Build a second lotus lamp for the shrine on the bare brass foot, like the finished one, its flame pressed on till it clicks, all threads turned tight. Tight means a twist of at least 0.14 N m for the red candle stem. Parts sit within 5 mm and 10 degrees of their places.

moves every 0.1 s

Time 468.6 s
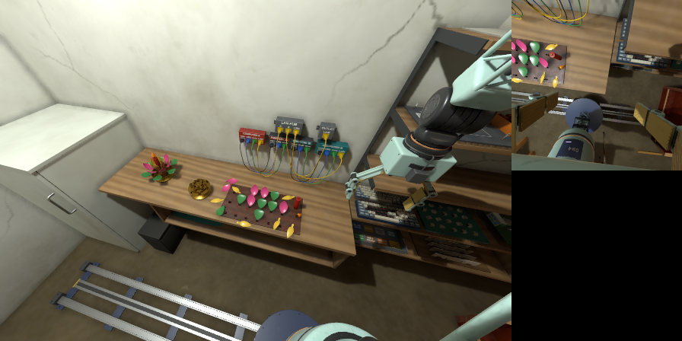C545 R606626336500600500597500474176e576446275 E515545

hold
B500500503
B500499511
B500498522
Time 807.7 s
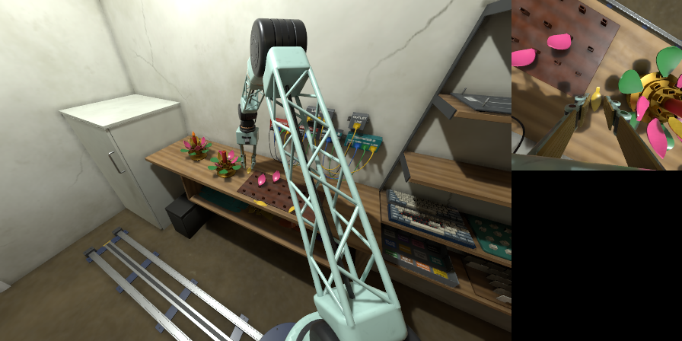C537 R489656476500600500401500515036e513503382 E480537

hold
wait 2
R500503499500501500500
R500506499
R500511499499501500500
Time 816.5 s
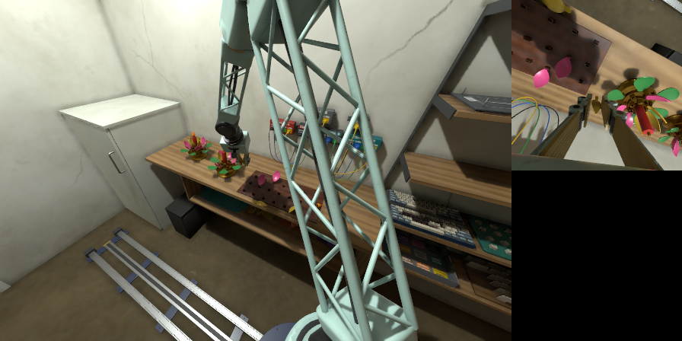C537 R486636454514587547403502524024e505472345 E480537

R538521499499515499500
R527524499499510498500
R517526499499506498500
R508523500
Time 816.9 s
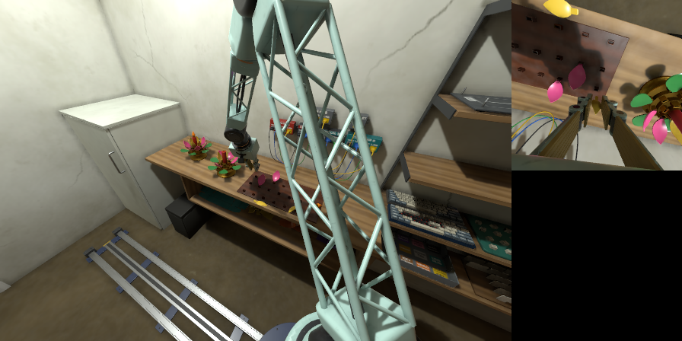C537 R498646453521588543408503539024e506476352 E480537

R503515500
R500508500
R499505500
hold
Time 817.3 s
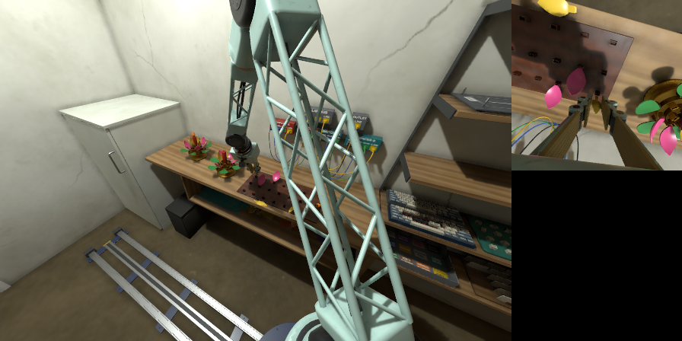C537 R498650453522588542408504540024e505479355 E480537

hold
hold
hold
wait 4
R500500500499500501500
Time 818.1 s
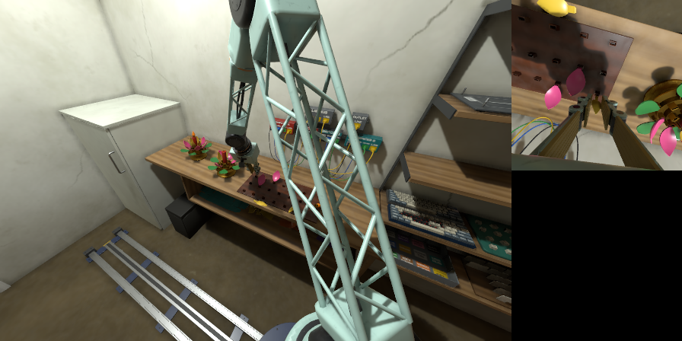C537 R498651453522588542408504540024e505479355 E480537

R500501500
R501502500
R500504500
R501505500
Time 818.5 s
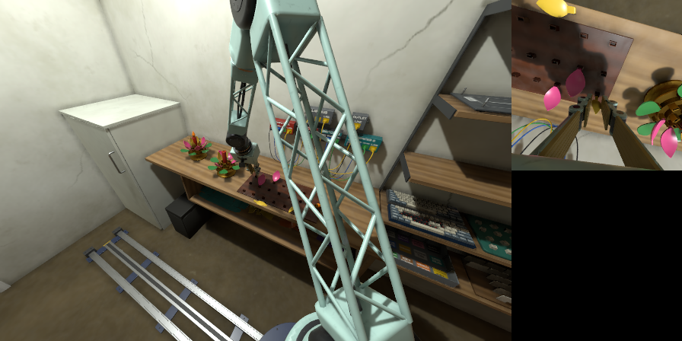C537 R498652453522588542408504540024e505479355 E480537

R500506500
R500506500
R500506500
R500508500
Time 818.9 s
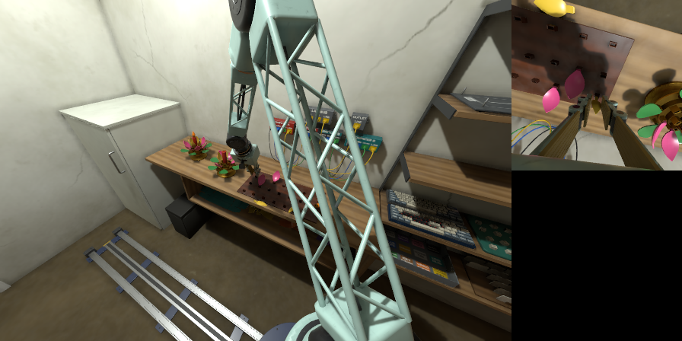C537 R498653453522588542408504539025e505480357 E480537

R500508500500500500497
R500500500
hold
hold
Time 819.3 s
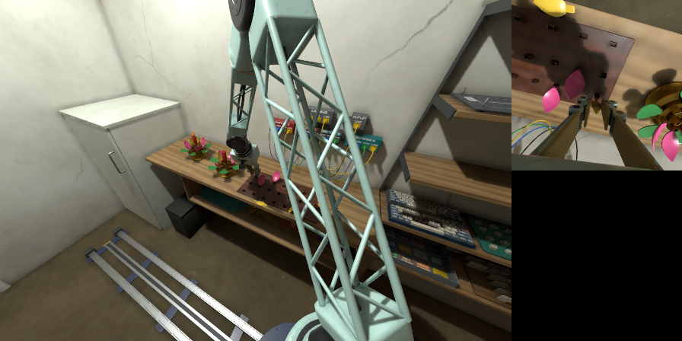C537 R498653453522588542408504539024e504480357 E480537

R500501501
hold
hold
R500499500
R500498500
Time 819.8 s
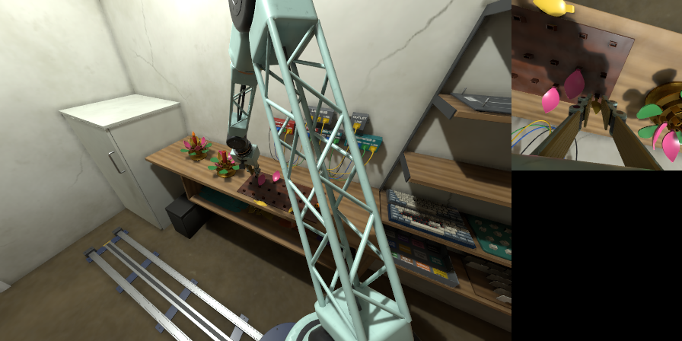C537 R498653453522588542408504539024e505480357 E480537

R500497500
R500497500
hold
hold
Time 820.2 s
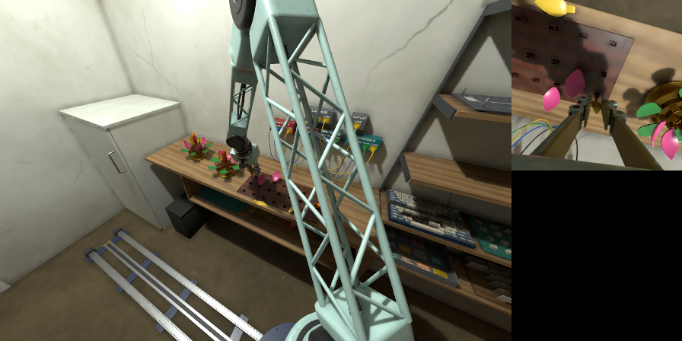C537 R498652453522588542408504540024e505480356 E480537

hold
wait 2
R500499500498501501500
R500498501495503502500
R500498501493505503500
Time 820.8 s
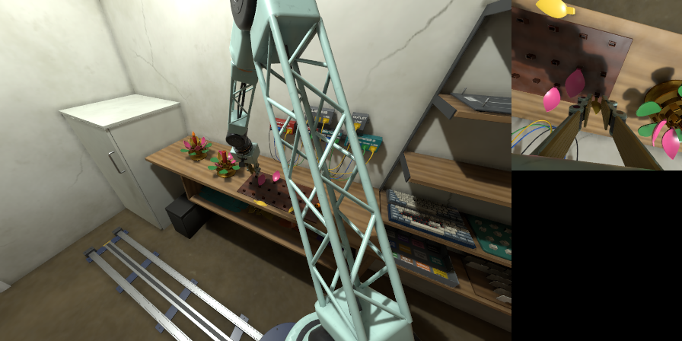C537 R498652453521589539409504541024e506480356 E480537

R500499501492506504500
R499500501494504503500
R499501501497502502500
R499504500
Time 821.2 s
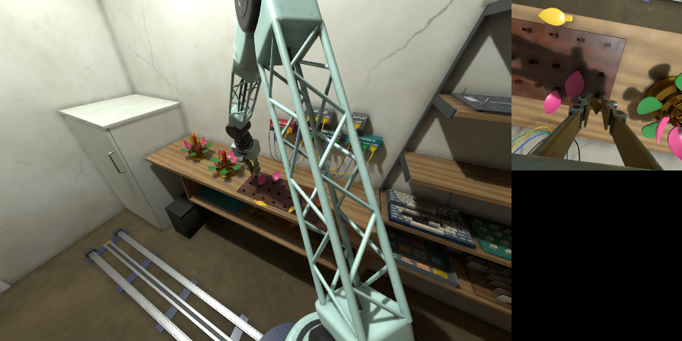C537 R498652453520593530411504546024e507481358 E480537

R501505500
R501506500
R500500500
hold
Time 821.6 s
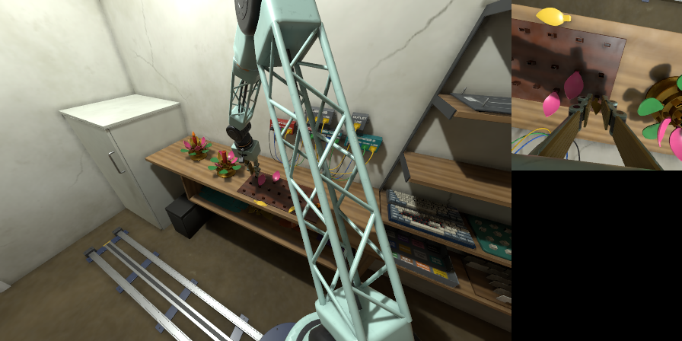C537 R498653453520593531411504546024e507481359 E480537

R500499500
hold
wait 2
R500499500
R500498500
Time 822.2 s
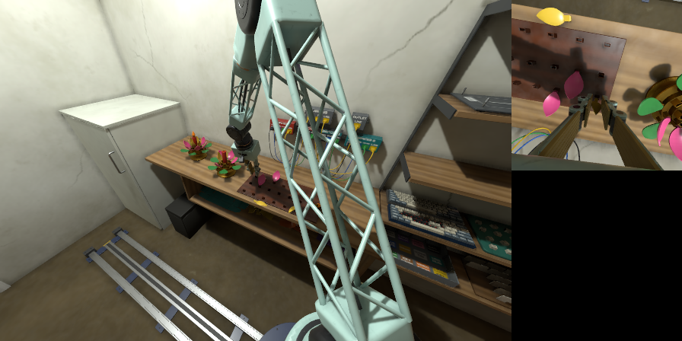C537 R498652453520593531411504546024e507481359 E480537

R500497500
R500497500
hold
hold
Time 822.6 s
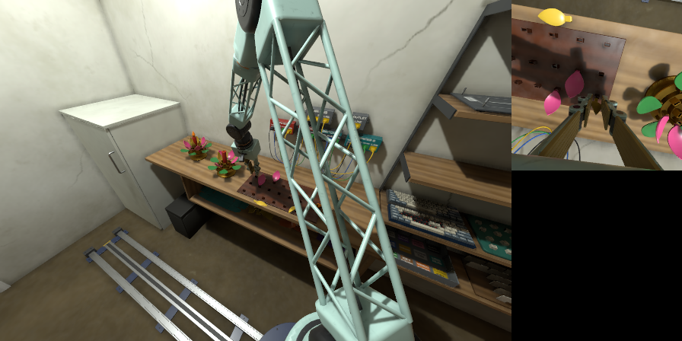C537 R498651453520593531411503546024e507481358 E480537

hold
hold
hold
R500500501499500501500
R499500501498500502500
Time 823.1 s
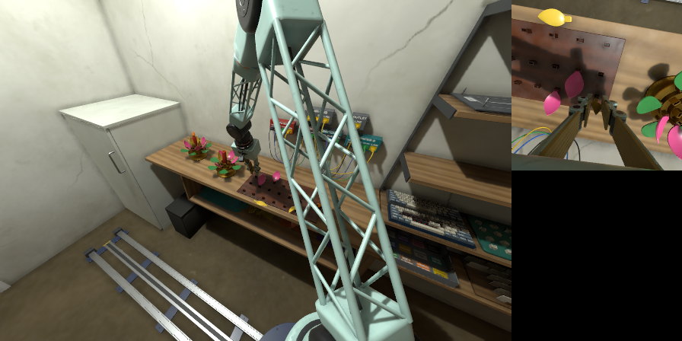C537 R498651454519594530411503546024e508481358 E480537

R499501501
R499502500
R500504500
R500505500
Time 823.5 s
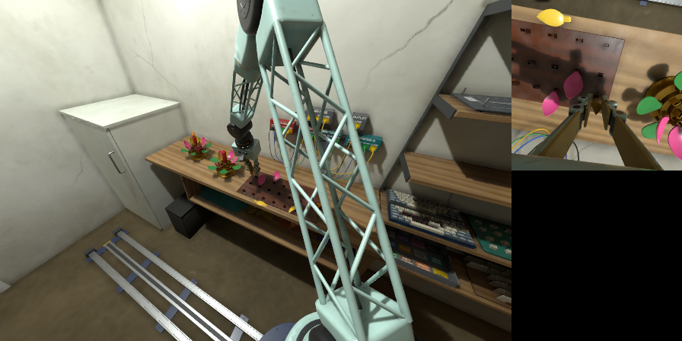C537 R498653454518594529411503546024e508481359 E480537

R500506500
R500500500
hold
hold
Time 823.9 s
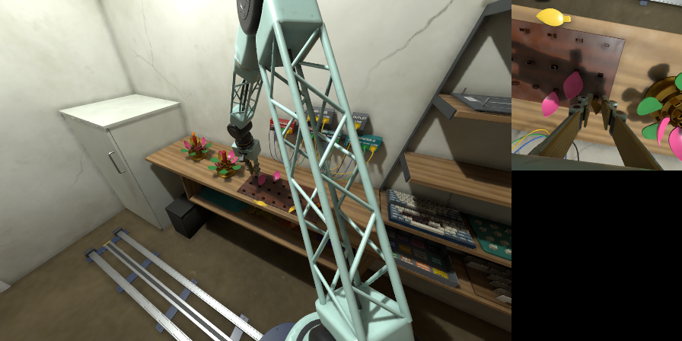C537 R498653454518594529411503546023e508482359 E480537

hold
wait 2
R500498500
R500497500
R500496500
